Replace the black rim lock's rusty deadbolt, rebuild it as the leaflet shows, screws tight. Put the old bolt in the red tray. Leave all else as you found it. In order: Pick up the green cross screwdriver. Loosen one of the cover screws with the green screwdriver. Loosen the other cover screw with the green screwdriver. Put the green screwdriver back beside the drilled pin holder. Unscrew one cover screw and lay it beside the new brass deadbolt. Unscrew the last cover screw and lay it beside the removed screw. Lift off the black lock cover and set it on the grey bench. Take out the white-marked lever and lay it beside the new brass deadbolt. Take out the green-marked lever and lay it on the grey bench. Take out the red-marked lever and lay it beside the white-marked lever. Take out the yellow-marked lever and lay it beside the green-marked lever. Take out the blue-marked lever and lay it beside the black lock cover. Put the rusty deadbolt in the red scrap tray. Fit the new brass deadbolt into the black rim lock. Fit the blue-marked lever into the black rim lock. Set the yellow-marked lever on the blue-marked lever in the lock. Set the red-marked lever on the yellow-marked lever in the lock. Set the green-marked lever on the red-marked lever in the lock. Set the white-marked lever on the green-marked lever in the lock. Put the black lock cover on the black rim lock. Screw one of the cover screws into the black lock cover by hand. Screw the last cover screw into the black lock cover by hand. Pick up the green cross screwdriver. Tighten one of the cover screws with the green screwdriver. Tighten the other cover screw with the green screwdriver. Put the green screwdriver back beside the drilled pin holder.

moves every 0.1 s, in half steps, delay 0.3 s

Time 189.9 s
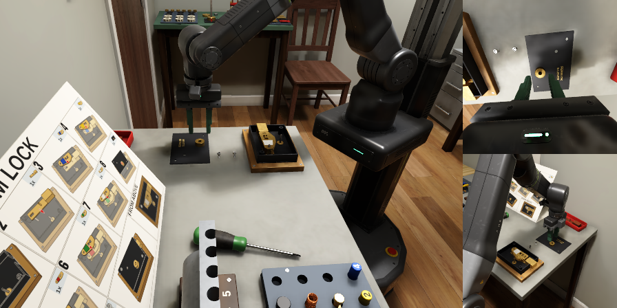C536 R481613430500600500400500490036e547491440

R502512500
hold
hold
R502498500500500500464
hold
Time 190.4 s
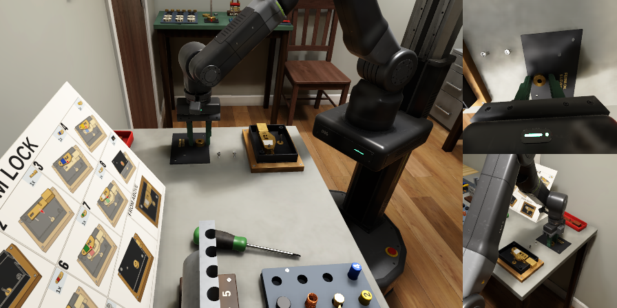C536 R480621430500600500401500490036e544495438

hold
hold
hold
hold
hold
hold
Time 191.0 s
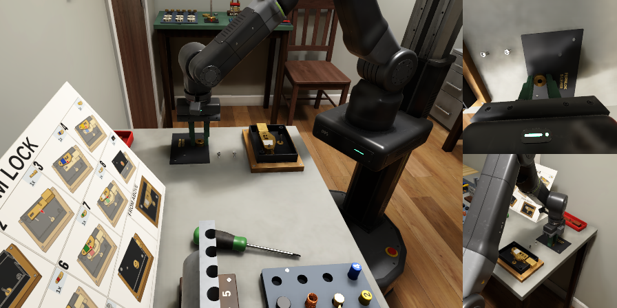C536 R480621430500600500401500490026e544495438

R502480500
R504460501
R508440499
R516428499
R533430499
R551444498
R580462497
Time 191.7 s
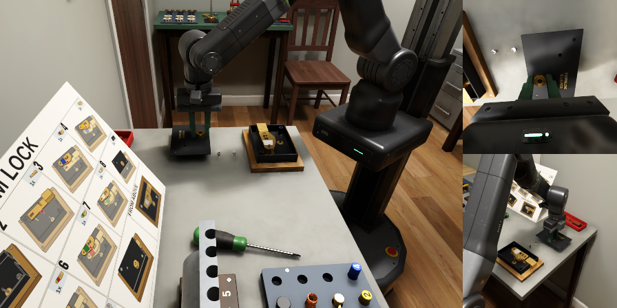C536 R482610430500600500401500490026e550489441

R604478495
R621488494
R627494495
R629496495
R622498496
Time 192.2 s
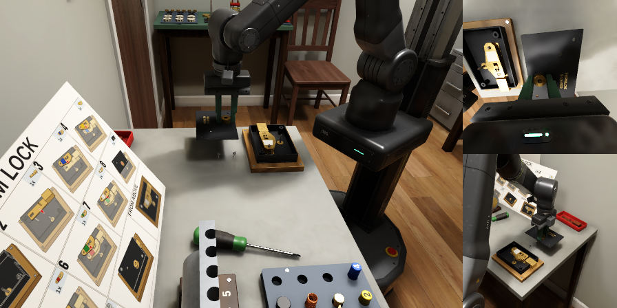C536 R505601429500600500401500490026e569477444

R600504496500502500500
R573514498
R543522499
R518526499
R504518499
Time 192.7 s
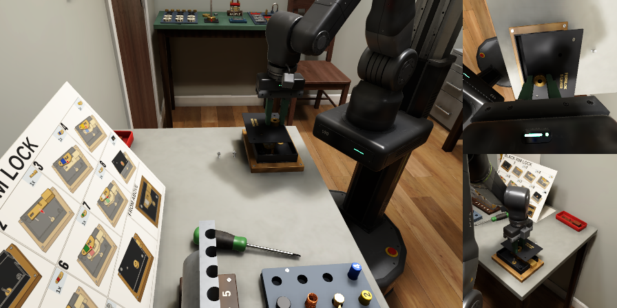C536 R534603428499600500400500490026e587470447

hold
hold
hold
R500504502
R500510502498500500500
R500514502
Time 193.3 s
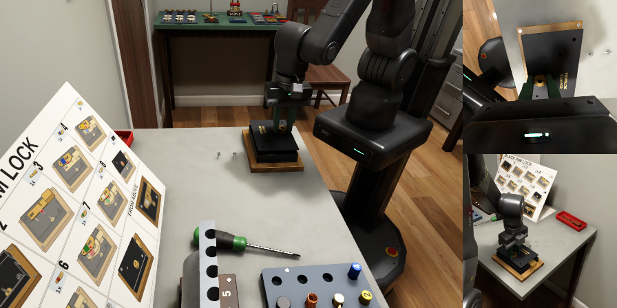C536 R536607427500600500400500490026e585471445

R500512502
R502506500
hold
hold
hold
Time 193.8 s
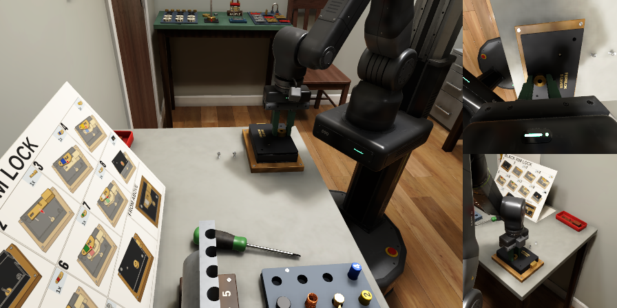C536 R536610428500600499400500490026e582472443

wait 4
R500500500500500500510
hold
hold
hold
R502492502
R502478502
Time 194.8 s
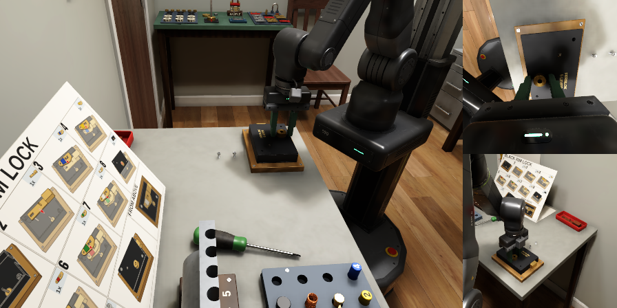C536 R536610428500600499400500490036e582472443

R500462500500496500500
R496450499500486500500
R490454496500468500482
R479472492500444500500
R469490491500420500500
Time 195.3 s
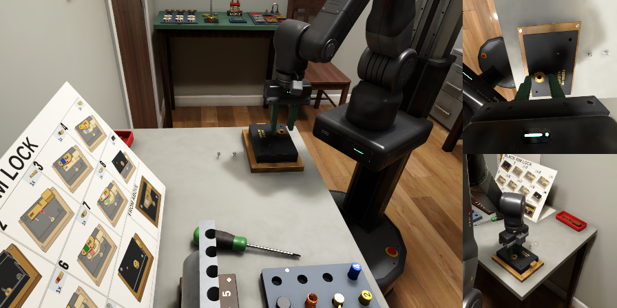C536 R536603428500600499401500486036e587470447

R462498488500402500500
R458500487500394500500
R458500487500390500500
R458500485500388500500
R458500485500388502500
